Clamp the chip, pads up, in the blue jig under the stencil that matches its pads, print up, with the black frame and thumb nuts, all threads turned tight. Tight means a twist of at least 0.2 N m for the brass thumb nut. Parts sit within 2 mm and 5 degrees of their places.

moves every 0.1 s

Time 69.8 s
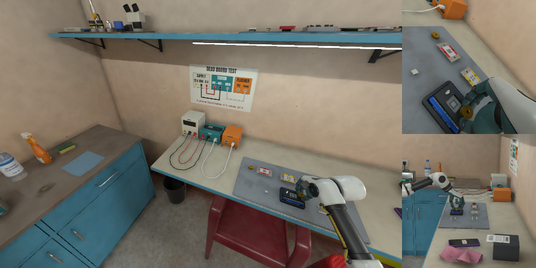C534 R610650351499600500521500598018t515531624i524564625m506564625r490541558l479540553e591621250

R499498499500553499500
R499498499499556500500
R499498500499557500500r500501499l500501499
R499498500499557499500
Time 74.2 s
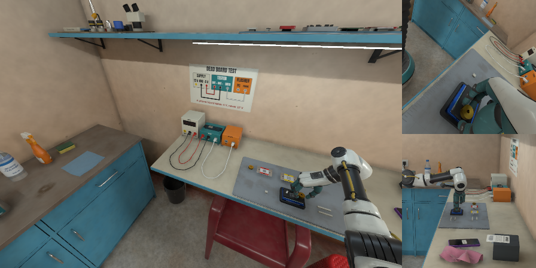C535 R611650351500600500405500530028t515525624i524568626m506568626r490540566l479539560e592600282

R498497499500485499500
hold
hold
hold
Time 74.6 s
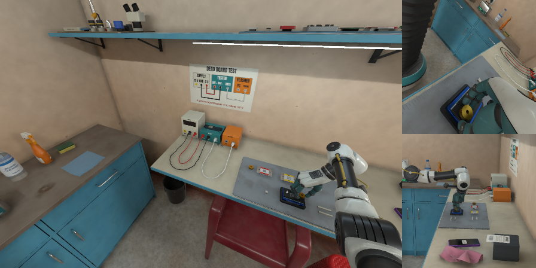C535 R611650351500600501401500511028t515525624i524568626m506568626r490540566l479539560e590596287

hold
hold
R498499498
hold
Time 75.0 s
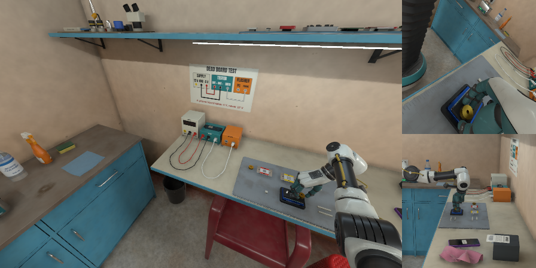C535 R611650351500600500401500512028t515525624i524568626m506568626r490540566l479539560e590596287

hold
R499497498500500500500
hold
Rt500504500i499494500m500495500
